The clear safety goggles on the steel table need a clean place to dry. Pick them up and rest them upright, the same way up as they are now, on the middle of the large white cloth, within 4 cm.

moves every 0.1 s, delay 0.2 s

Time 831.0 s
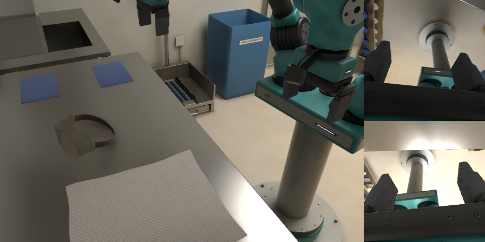C536 R481583481500600500447500585094 L564588379499600500447499585094

hold
R497503498
R492508495499501502500
R483516490498503504500
R476522486497504505500
R470529481496504506500
R466532479495505508500
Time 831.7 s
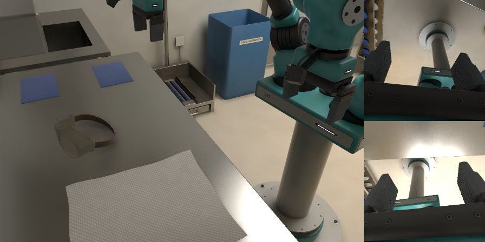C536 R476588478496600498449500586094 L564588379499600500447499585094

R464534479496506508500
R464534478496506508500
R465534478496505508500
R464533479496505509500
R466531480496505508500
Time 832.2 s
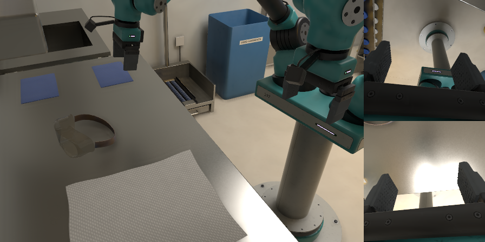C536 R457606467482598492458500591094 L564588379499600500447499585094

R471527483496504507500
R477521487497503506500
R484514490499503505500
R491507494
R497503498499500501500
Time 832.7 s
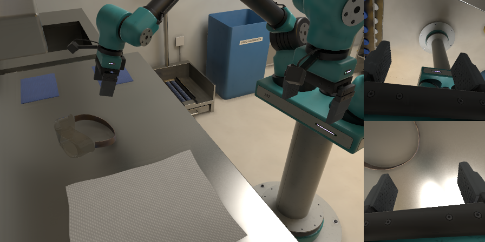C536 R441621459469595489465500594094 L564588379499600500447499585094

R499501500
hold
hold
R496500498500500501500
R491501496499500502500
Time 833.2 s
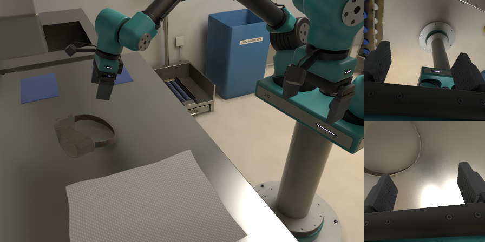C536 R440622458468594488466500594094 L564588379499600500447499585094

R482504493498500504500
R474506489498500507486
R474515488497500508500
R479524491496500509473
R486530495497500507500
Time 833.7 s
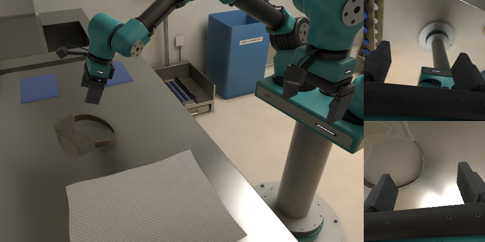C536 R431624454461591486466500594088 L564588379499600500447499585094

R492530497499500504477
R495526498
R497521498499500501481
R498516499
R499511500
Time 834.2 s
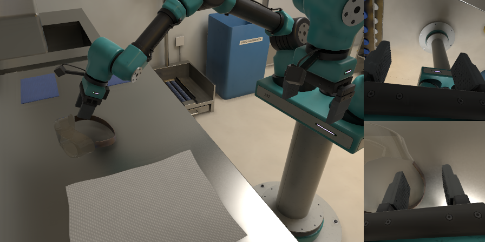C536 R425639452453587483466500594047 L564588379499600500447499585094

R499507500
hold
hold
R500499500500500500462
hold
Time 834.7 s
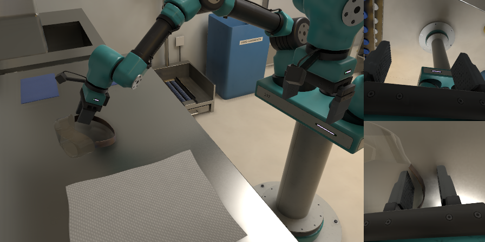C536 R424643452453587483466500594038 L564588379499600500447499585094

hold
hold
hold
hold
R501499500
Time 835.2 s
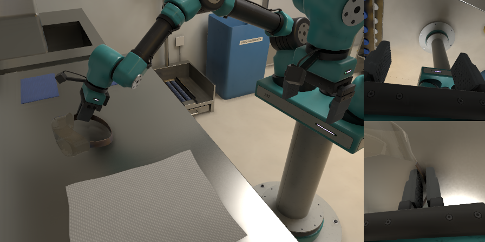C536 R424643452453587483466500594008 L564588379499600500447499585094

R502494499
R504486498
R507477497
R509473497
R508474498
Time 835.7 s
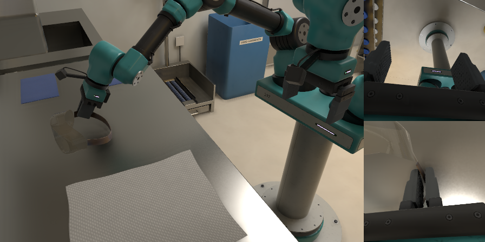C536 R426639451453587483466500594008 L564588379499600500447499585094

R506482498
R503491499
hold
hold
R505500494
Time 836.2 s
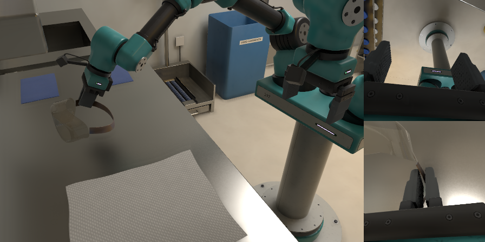C536 R429629450453587483466500594008 L564588379499600500447499585094

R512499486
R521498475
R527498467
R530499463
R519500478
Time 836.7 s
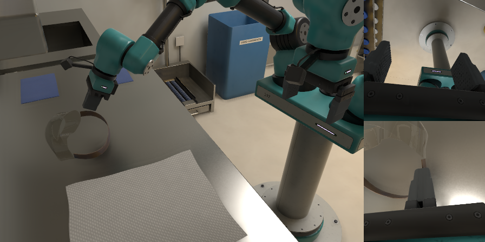C536 R435629442453587483466500594000 L564588379499600500447499585094

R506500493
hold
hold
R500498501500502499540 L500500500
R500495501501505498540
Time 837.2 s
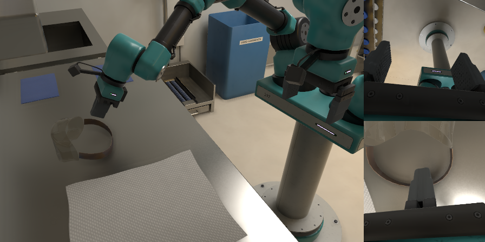C536 R441629434453587483466500594000 L564588379499600500447499585094

R501491501501508497540
R503489503501510497540
R506489507501513496540
R509490510501515495540
R511493513501515494540
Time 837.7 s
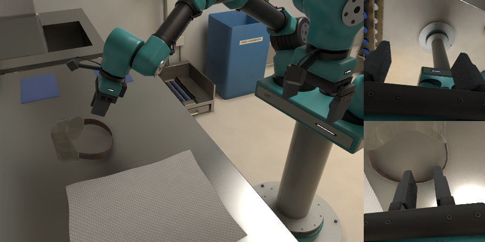C536 R442625435455589490480500598033 L564588379499600500447499585094

R511496513501514494540
R511499512501513495539
R510500509501510496500
R507500507500508497500
R504500505500505498500
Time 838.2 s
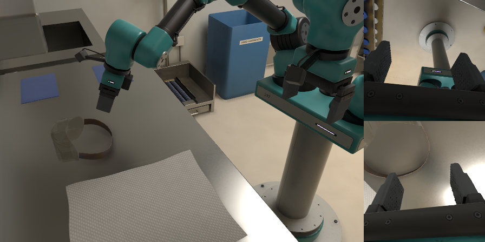C536 R448622442463593502506500600078 L564588379499600500447499585094

R502500502500502499500
hold
hold
hold
R493500501500500501500
R485501501500500503500
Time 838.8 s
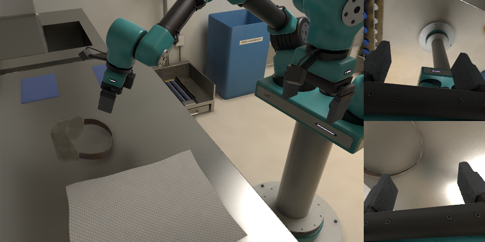C536 R450622443466594504512500599094 L564588379499600500447499585094

R476505502501500506500
R471510502501500508486
R473520502501500509500
R481528501501500509476
R488531500500500506500
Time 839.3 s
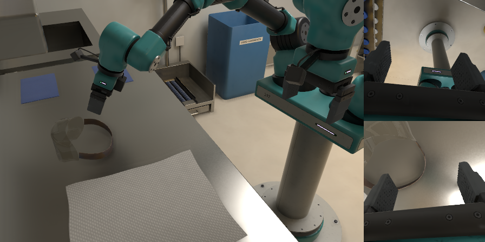C536 R441624444459591505512500599090 L564588379499600500447499585094

R493528501500500503480
R496524500
R498519500500500501481
R498514500
R499509501
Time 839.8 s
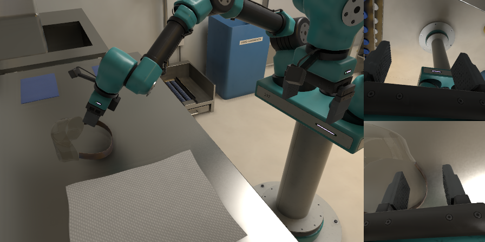C536 R434639445451587507513499599052 L564588379499600500447499585094

R499506500
R500502500
hold
R500499500500500500462
hold
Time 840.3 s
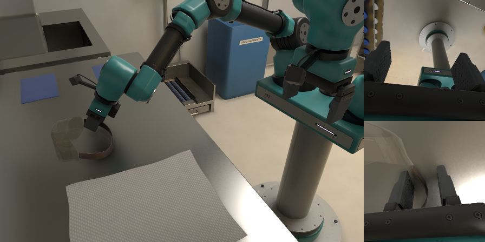C536 R434644445450586507513500599038 L564588379499600500447499585094

hold
hold
hold
hold
hold
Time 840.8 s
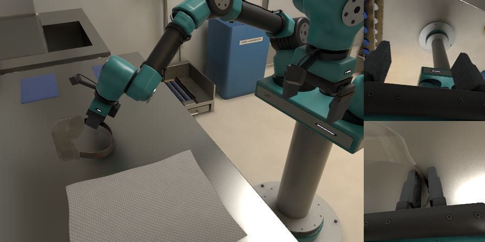C536 R434643445450586507513500599012 L564588379499600500447499585094

hold
R501499500
R502494499
R504487498
R506478498
R508472498
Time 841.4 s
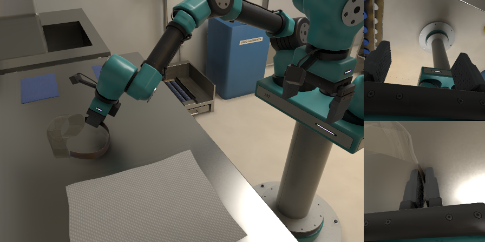C536 R434642445450587507513499599008 L564588379499600500447499585094

R508474498499500500500
R506482498
R502490499
hold
hold
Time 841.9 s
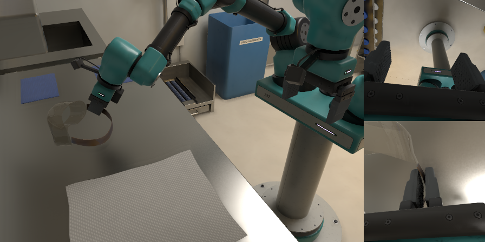C536 R438630444450587506512500599008 L564588379499600500447499585094

R500500500
R501500499
R505499494500499500500
R510499488500497500500
R517498479500496500500
R523498471500494500500
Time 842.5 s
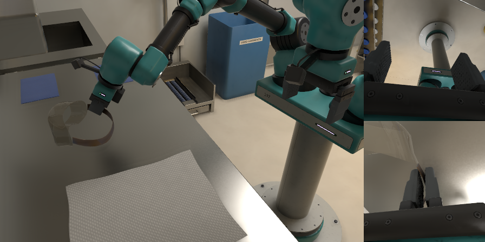C536 R439630442450587506511500599008 L564588379499600500447499585094

R528498465500493500500
R530498462499493500500
R532497460499492500500
R531497461500492500500
R531499461500492500500
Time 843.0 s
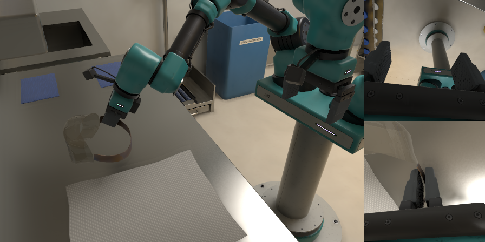C536 R453629424450587500499500600008 L564588379499600500447499585094

R532501460499492500500
R530503462499493501500
R528506463500493500500
R524510467500494500500
R520513471500495500500
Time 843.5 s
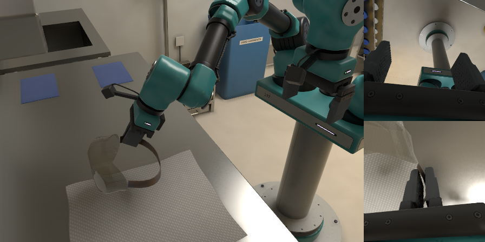C536 R469629402450587492485500599008 L564588379499600500447499585094

R514517478499497500500
R509519483499498500500
R504519489
R501518494
R499513498
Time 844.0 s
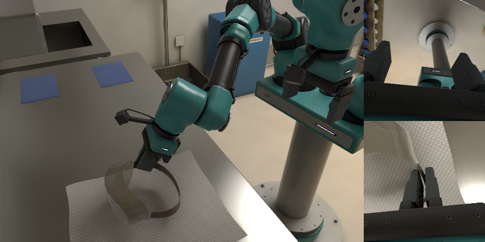C536 R477638389452587489478500598008 L564588379499600500447499585094

R499509498
R499504499
hold
hold
hold
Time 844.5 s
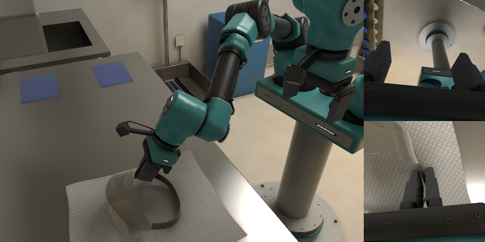C536 R477643388451587489478500598008 L564588379499600500447499585094

R500500500501500500527
hold
R500501500500500500500
R500500500
hold
hold
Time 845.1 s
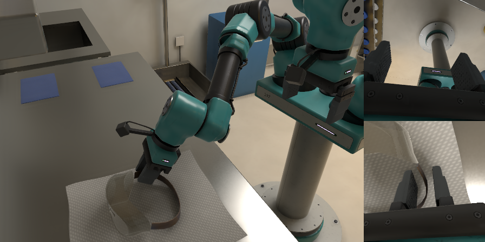C536 R477643388451587489478500598031 L564588379499600500447499585094

R501497500500500500540
R502490501500500500540
R504480502500500500540
R506469503500500500540
R509462504500500500537
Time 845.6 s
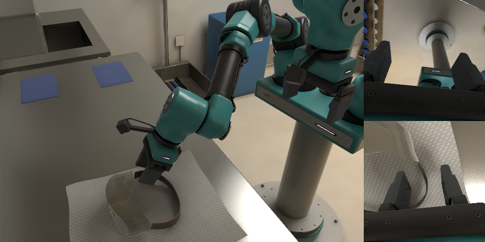C536 R478640388451587489478500597053 L564588379499600500447499585094

R510456507
R512456513
R515460521
R515468526
R514474526
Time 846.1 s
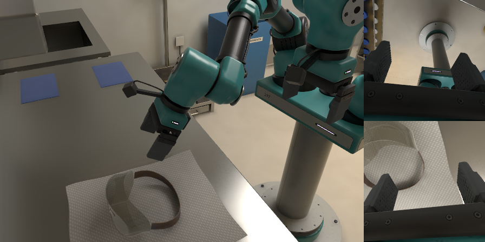C536 R483618393451586489478500597094 L564588379499600500447499585094

R511482521
R508488516
R505494509
R502497504
hold
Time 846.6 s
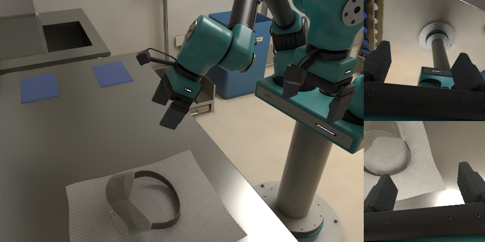C536 R490607404451586489478500597094 L564588379499600500447499585094

hold
hold
hold
hold
hold
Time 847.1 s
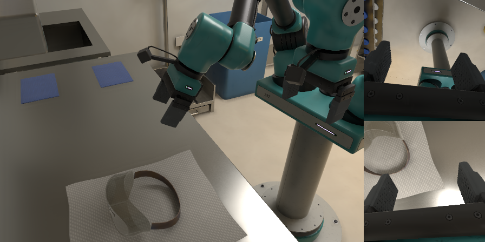C536 R490607404451587489478500597094 L564588379499600500447499585094

hold
hold
hold
hold
hold
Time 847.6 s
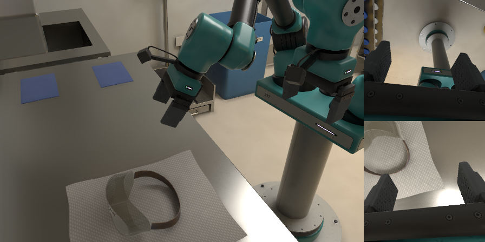C536 R490607404451587489478500597094 L564588379499600500447499585094

done
